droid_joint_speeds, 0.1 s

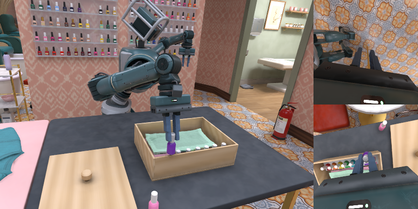R joints 94 116 -69 90 -105 100 36, 186 -719 154, 12 -30 -95, -92 -39 1, 15. L joints 125 65 -94 121 -62 106 -31, 335 264 195, 0 0 -100, 100 0 0, 23. Torso joints 251. Base. Camera 130 -1252 457, 1 93 -36, 100 1 6

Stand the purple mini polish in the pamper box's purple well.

[-0.28, 0.25, 0.04, 0.46, 0.29, -0.16, 0.25, 0.91, 0.02, 0.00, 0.01, -0.02, 0.02, 0.02, -0.01, 0.79, -0.012, 0.000, 0.000, 0.00]
